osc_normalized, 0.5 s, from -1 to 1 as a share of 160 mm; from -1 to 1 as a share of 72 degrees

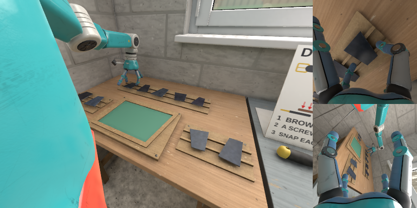R 335 -90 206, -35 93 -7, 89 36 27, 126, tips 0 -73 123, 72 0 123, 0 72 123, -72 0 123. L 392 681 27, -12 -4 -99, -36 93 1, 64, tips 0 39 123, 96 0 109, 0 -38 123, -96 0 109. Base. Head 54 34. Camera 128 71 313, 49 67 -57, 81 -59 0

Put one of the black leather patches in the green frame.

[0.000, 0.000, 0.000, 0.000, 0.000, 0.000, -1.00, 0.000, 0.000, 0.000, 0.000, 0.000, 0.000, 0.000, 0.000, 0.000, 0.000, 0.000, 0.000, -0.005, 0.001, -0.065, 0.000, 0.000, 0.000, -0.02, 0.000, 0.000, 0.000, 0.000, 0.000, 0.000, 0.000, 0.000, 0.000, 0.000, 0.000, 0.000, 0.000, 0.000, 0.000, 0.000, 0.000]
